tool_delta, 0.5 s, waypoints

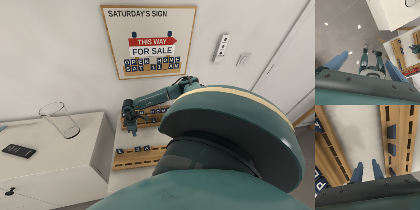R -140 560 406, 1 100 0, 14 0 -99, 27. L -387 109 -36, 0 100 0, 53 0 85, 110. Base. Head -58 40. Camera 650, 0 64 77, 100 0 0

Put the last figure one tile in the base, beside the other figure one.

R409583502500500502500 L500500500 B500500500 E501500
